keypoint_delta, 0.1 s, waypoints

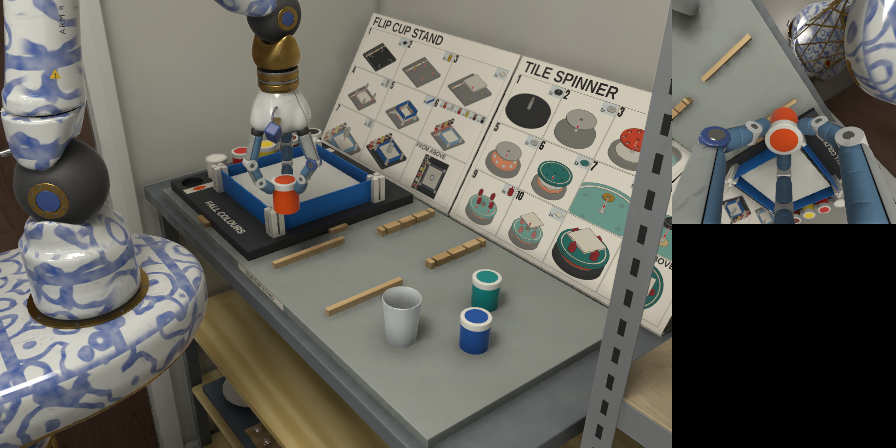R -91 466 964, 0 100 0, -85 0 53, 36, tips 0 -26 146, 22 13 146, -23 13 146. Base. Camera 644, -1 49 87, 100 3 0

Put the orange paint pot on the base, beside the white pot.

R454502564488499508512499494t500513495i484492493m516489493 B500500500
